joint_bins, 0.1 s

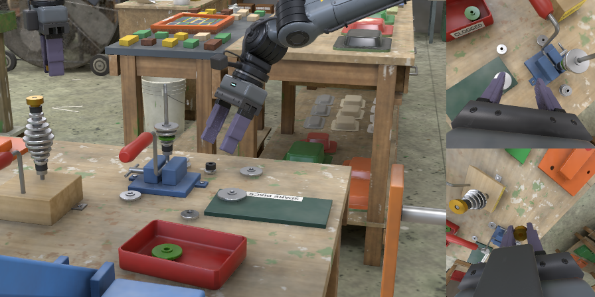R joints 102 62 -125 127 -67 -9 -161, 346 -303 232, 0 0 -100, -73 -68 0, 27. L joints 57 37 -108 117 -24 -48 -90, 344 32 109, 35 -35 -87, -71 -70 0, 63. Torso joints 627. Base. Camera 1508 345 513, -91 -24 -33, -25 97 0

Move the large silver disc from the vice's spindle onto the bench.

127 128 128 127 129 127 128 0 127 117 132 130 113 119 145 171 129 128 128 128
